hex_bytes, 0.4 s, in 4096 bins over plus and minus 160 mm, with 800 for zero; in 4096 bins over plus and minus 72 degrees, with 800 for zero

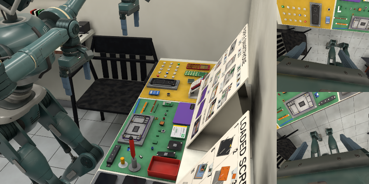R -250 511 939, 0 100 0, -42 0 -91, 110. L -62 439 1300, 0 100 0, -42 0 -91, 110. Base. Camera 759, -3 51 86, 100 7 0

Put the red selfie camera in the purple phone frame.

800800800800800800000800800800800800800000CBAA41893
